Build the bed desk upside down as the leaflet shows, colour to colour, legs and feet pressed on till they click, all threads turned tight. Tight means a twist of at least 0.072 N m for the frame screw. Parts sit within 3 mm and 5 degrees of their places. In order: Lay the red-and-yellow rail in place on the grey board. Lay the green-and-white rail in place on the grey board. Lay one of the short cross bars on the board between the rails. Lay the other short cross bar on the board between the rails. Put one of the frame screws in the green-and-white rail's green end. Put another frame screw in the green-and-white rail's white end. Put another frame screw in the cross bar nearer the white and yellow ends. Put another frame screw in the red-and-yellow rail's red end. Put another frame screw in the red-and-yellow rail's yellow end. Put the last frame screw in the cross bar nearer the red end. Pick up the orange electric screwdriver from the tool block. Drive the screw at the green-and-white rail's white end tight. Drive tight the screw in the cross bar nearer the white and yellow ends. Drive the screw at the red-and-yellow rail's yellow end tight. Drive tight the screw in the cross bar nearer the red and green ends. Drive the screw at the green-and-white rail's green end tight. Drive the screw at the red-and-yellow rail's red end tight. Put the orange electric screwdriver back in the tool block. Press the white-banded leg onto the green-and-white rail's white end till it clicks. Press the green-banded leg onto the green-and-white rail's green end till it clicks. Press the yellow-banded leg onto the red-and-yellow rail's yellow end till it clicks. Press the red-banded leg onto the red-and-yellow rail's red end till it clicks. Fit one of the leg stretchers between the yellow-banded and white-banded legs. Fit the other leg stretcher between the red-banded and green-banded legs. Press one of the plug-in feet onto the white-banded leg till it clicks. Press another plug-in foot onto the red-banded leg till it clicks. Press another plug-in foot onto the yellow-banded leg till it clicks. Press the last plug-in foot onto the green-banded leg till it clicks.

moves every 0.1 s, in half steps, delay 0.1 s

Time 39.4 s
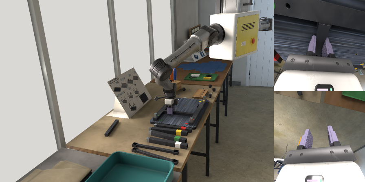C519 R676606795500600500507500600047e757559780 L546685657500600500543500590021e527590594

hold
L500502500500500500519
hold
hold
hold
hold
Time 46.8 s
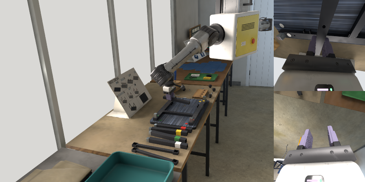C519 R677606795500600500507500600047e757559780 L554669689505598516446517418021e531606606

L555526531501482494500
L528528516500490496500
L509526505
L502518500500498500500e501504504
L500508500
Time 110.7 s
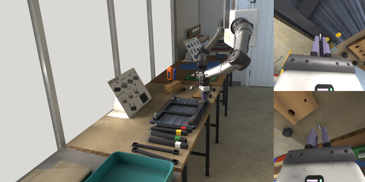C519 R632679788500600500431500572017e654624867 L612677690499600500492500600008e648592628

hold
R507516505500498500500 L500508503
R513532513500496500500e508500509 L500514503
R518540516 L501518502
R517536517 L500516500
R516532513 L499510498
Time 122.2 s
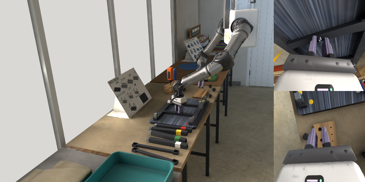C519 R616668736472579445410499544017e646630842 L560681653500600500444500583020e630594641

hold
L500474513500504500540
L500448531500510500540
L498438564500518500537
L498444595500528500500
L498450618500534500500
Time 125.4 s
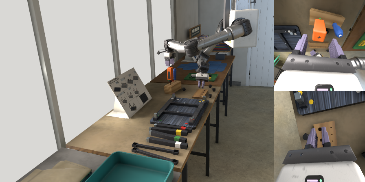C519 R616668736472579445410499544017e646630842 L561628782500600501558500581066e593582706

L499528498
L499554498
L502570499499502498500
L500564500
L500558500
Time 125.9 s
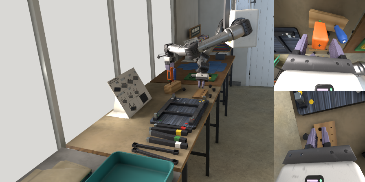C519 R617668736472579445410499544017e646630842 L561640782500600500559500581066e595588708

L499548498
L500530500
hold
hold
L500500500500500500460
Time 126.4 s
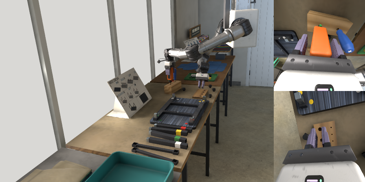C519 R616668736472579445410499544017e646630842 L561647782500600500559500581066e597591709

L500500500500500500460
L500500500500500500460
hold
L500500500500500500460
L500500500500500500460
L500500500500500500460
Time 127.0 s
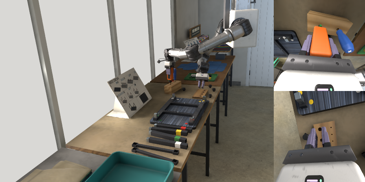C519 R616668736472579445410499544017e646630842 L561647782500600500559500581042e597591709

L500500500500500500490
L500500500500500500490
L500500500500500500490
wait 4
L500470500
L500440500
L497414500
L497408497500498500500
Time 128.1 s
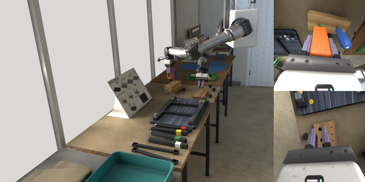C519 R617668736472579445410499544017e646630842 L561640782500600500559500581042e595587707

L498408491500496500500
L497420477500492500500e487456472
L492456437500482500500
L486488395500470500500
R500500497 L486510369499462498500
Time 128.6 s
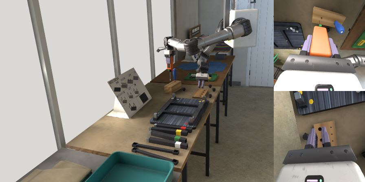C519 R616668737472579445410499544017e646630842 L560622773499600500551500586042e593579695

L486510369499460498500
L486510372500460500500
L486510372500460500500
L487514371500460500500
L487518374499462498500
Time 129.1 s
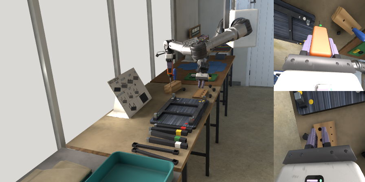C519 R617668736472579445410499544017e646630842 L557625739500600500518500598042e602581668

L489526390499466498500
L492532411500472500500
L497536446500482500500
L497532471500490500500
L498524491
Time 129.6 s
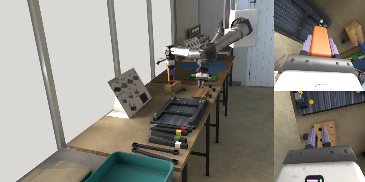C519 R617668736472579445410500544017e646630842 L555633717501600500493500600042e610584656

L497516497
L500508500
hold
hold
hold
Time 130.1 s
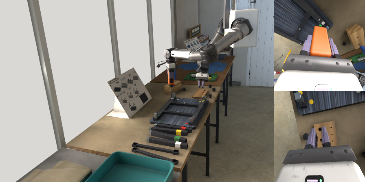C519 R617668736472579445410499544017e646630842 L555636716500600500492500600042e610585656

hold
L498502501
L498508501
L500516500499500498500
L500518500
L500518500
L500524500
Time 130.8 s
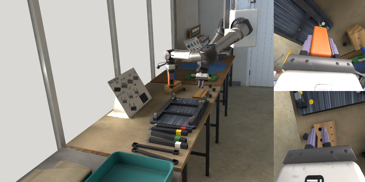C519 R616668736472579445410499544017e646630842 L555639716501600500492500600042e610586657

hold
hold
L506526501
hold
hold
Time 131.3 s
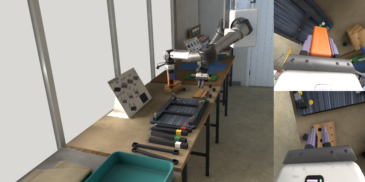C519 R616668736472579445410499544017e646630842 L554639716502600500492500600042e610586657

hold
hold
hold
hold
hold
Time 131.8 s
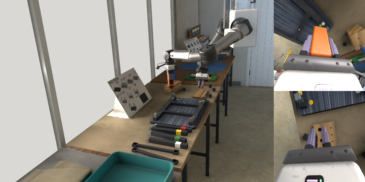C519 R616668736472579445410499544017e646630842 L554639716502600500492500600042e610586657

hold
hold
hold
hold
hold
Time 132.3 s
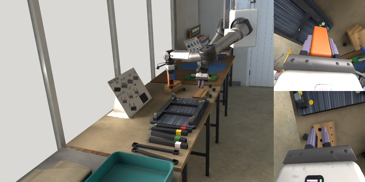C519 R616668736472579445410499544017e646630842 L554639716502600500492500600042e610586657

hold
hold
hold
hold
hold
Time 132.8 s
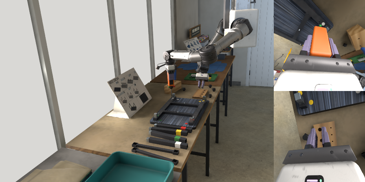C519 R616668736472579445410499544017e646630842 L554640716502600500492500600042e610586657

hold
hold
hold
L503516500
hold
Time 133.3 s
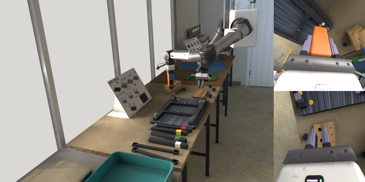C519 R616668736472579445410499544017e646630842 L554640716502600500492500600042e610586657

hold
hold
hold
hold
L504506499501502502500
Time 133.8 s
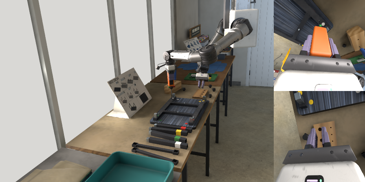C519 R616668736472579445410499544017e646630842 L554640716502600500490501599042e610586657

L504498499501498502500
L503482500e499486493
L505468496
L518462478
L537472451
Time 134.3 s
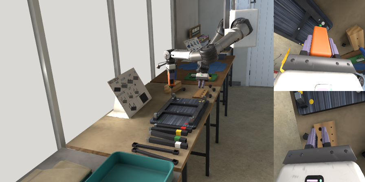C519 R616668736472579445410499544017e646630842 L555636716501600500489500599042e611583654

L560478425500502500500
L573480409500504500500
L570484409500504500500
L559494418
L540510444500502500500
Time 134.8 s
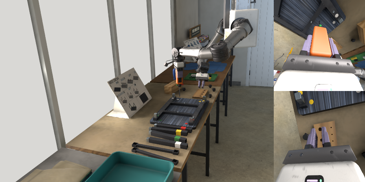C519 R617668736472579445410500544017e646630842 L571631696501600500491500600042e628577634

L521522469
L508524488
L502518496
L499510498
L498502501
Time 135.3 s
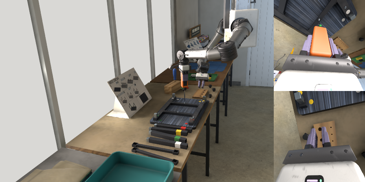C519 R617668736472579445410499544017e646630842 L576636690501600500492500600042e632578631

hold
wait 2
L499502498
L499508498
L500516500
L500518500
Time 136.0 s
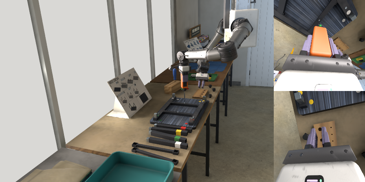C519 R617668736472579445410499544017e646630842 L575638690500600500492500600042e632579632

L500520500
L500522500
L500524500
hold
hold
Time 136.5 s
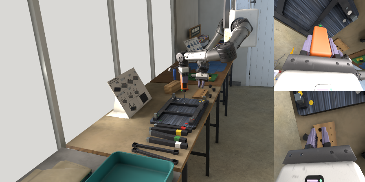C519 R616668736472579445410499544017e646630842 L575639689502600500492500600042e631579632

hold
hold
hold
hold
hold
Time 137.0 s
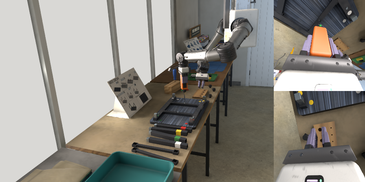C519 R616668736472579445410499544017e646630842 L575639689502600500492500600042e631579632

hold
hold
hold
hold
hold
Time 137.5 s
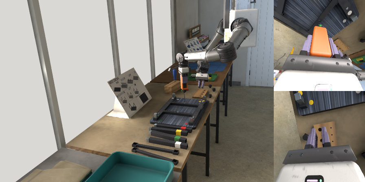C519 R616668736472579445410499544017e646630842 L575639689502600500492500600042e631579632

hold
hold
hold
hold
hold
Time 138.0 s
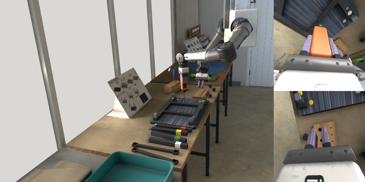C519 R616668736472579445410499544017e646630842 L575640689502600500492500600042e631579632

hold
hold
hold
hold
hold
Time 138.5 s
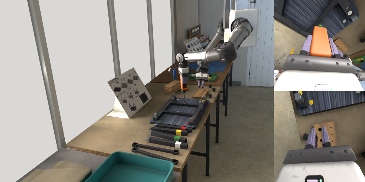C519 R616668736472579445410499544017e646630842 L575640689502600500492500600042e631579632

hold
hold
L503516500
hold
hold
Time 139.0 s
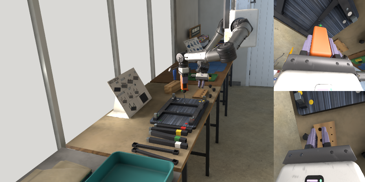C519 R616668736472579445410499544017e646630842 L575640690502600500490500599042e631580633

hold
L503508500500502503500
L503498500500498503500
L503484500
L504468499
L527462498502500499500
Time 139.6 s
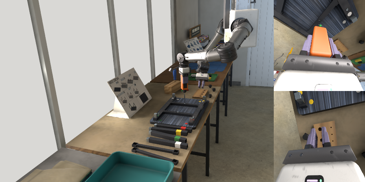C519 R617668737472579445410499544017e646630842 L576638690500600500489500599042e632578632

L560472500
L598480502500502497500
L618482502500504497500
L617486500499506498500
L601494500500504500500
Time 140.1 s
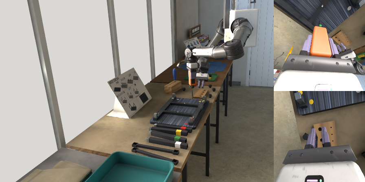C519 R617668736472579445410500544017e646630842 L596632690501600500491500600042e644572623

L568510501
L538522502
L514524501
L504518502
hold
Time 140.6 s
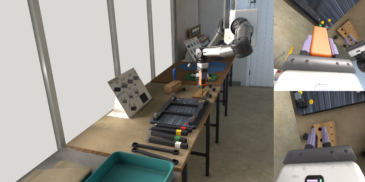C519 R616668736472579445410499544017e646630842 L609635690501600500492500600042e648572621

hold
L499500498
hold
hold
hold
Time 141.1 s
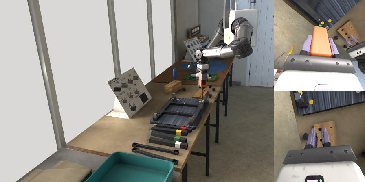C519 R617668736472579445410499544017e646630842 L609637690501600500492500600042e648572621

L499502498498500501500
L499508498
L500514500
L500518500
L500520500
L500524497
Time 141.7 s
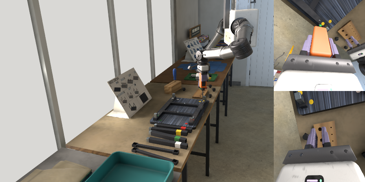C519 R616668736472579445410499544017e646630842 L609639690501600500492500600042e648573621

L502526499
hold
hold
hold
hold
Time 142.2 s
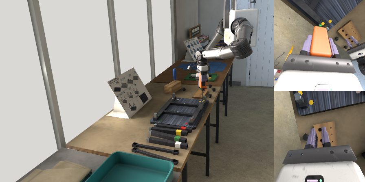C519 R616668736472579445410499544017e646630842 L609639690502600500492500600042e648573621

hold
hold
hold
hold
hold
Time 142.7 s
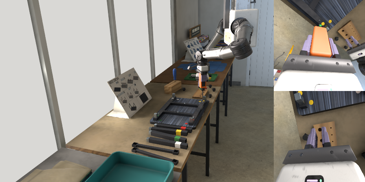C519 R616668736472579445410499544017e646630842 L609639690502600500492500600042e648573621

hold
hold
hold
hold
hold
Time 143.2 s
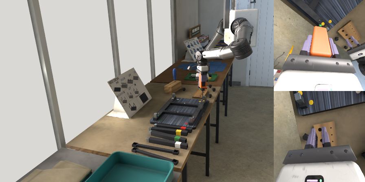C519 R616668736472579445410499544017e646630842 L609639690501600500492500600042e648573621

hold
hold
hold
hold
hold
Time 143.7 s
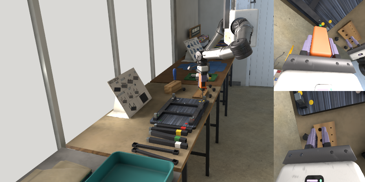C519 R616668736472579445410499544017e646630842 L609640690501600500492500600042e648574621

hold
hold
hold
hold
hold
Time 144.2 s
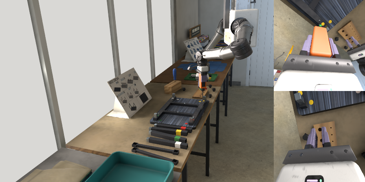C519 R616668736472579445410499544017e646630842 L609640690501600500492500600042e648574621

hold
hold
hold
hold
hold
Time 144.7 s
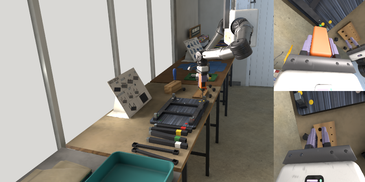C519 R616668736472579445410499544017e646630842 L609640690501600500490500599042e648574622

L502508499500502503500
L502498499500498503500
L502484499
L497468497498498501500
L477466485500494500500e497476497
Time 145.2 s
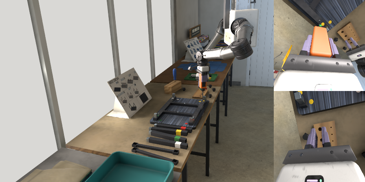C519 R617668737472579445410499544017e646630842 L609638690500600500489500599042e649572621

L455476470500488500500
L429482452500482500500
L415482441500478500500
L406486433500476500500
L403490429500474500500
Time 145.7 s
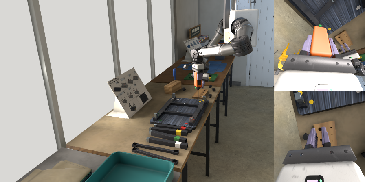C519 R617668736472579445410499544017e646630842 L594633679501600500475500597042e647569621

L402494428498474501500
L403492427498474501500
L403492427498474501500
L408494428500474500500
L418500438498478501500
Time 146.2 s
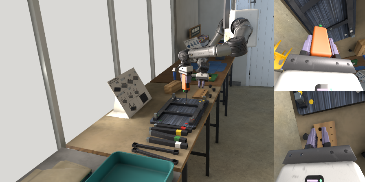C519 R617668736472579445410499544017e646630842 L569631660501600500453500588042e640571625

L437506451498484501500
L460516471498490501500
L480522485
L493522495500498500500
L497516500
